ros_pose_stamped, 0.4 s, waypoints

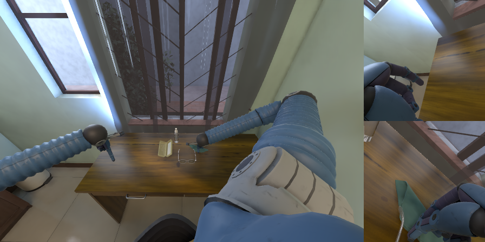R 421 -607 14, -2 2 -100, 59 -81 -3, 0, tips 17 36 144, 17 46 142, 7 36 78, -9 32 64. L 679 -86 211, 0 0 -100, -100 0 0, 85, tips 15 27 139, 15 -111 142, 6 -34 80, -8 -31 71. Camera 59 -66 767, 58 -57 -59, -70 -72 0
right_pose: {position: {x: 0.4207, y: -0.6066, z: 0.0145}, orientation: {x: -0.950, y: -0.310, z: 0.005, w: 0.013}}
right_gripper: {position: 0.0000}
right_thumb: {thumb_x: 0.0167, thumb_y: 0.0356, thumb_z: 0.1436}
right_index: {index_x: 0.0168, index_y: 0.0461, index_z: 0.1415}
right_middle: {middle_x: 0.0066, middle_y: 0.0356, middle_z: 0.0782}
right_ring: {ring_x: -0.0088, ring_y: 0.0325, ring_z: 0.0640}
left_pose: {position: {x: 0.6795, y: -0.0859, z: 0.2109}, orientation: {x: 0.707, y: -0.707, z: -0.001, w: 0.000}}
left_gripper: {position: 0.0845}
left_thumb: {thumb_x: 0.0152, thumb_y: 0.0270, thumb_z: 0.1387}
left_index: {index_x: 0.0151, index_y: -0.1110, index_z: 0.1421}
left_middle: {middle_x: 0.0065, middle_y: -0.0340, middle_z: 0.0803}
left_ring: {ring_x: -0.0085, ring_y: -0.0311, ring_z: 0.0705}

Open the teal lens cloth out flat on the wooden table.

right_pose: {position: {x: 0.4188, y: -0.6046, z: 0.0114}, orientation: {x: -0.950, y: -0.311, z: 0.006, w: 0.014}}
right_gripper: {position: 0.0004}
right_thumb: {thumb_x: 0.0162, thumb_y: 0.0527, thumb_z: 0.1416}
right_index: {index_x: 0.0177, index_y: 0.0326, index_z: 0.1353}
right_middle: {middle_x: 0.0066, middle_y: 0.0355, middle_z: 0.0743}
right_ring: {ring_x: -0.0088, ring_y: 0.0340, ring_z: 0.0595}
left_pose: {position: {x: 0.6797, y: -0.0860, z: 0.2107}, orientation: {x: 0.707, y: -0.707, z: -0.001, w: 0.000}}
left_gripper: {position: 0.0850}
left_thumb: {thumb_x: 0.0152, thumb_y: 0.0268, thumb_z: 0.1388}
left_index: {index_x: 0.0153, index_y: -0.1109, index_z: 0.1422}
left_middle: {middle_x: 0.0065, middle_y: -0.0340, middle_z: 0.0802}
left_ring: {ring_x: -0.0085, ring_y: -0.0311, ring_z: 0.0704}
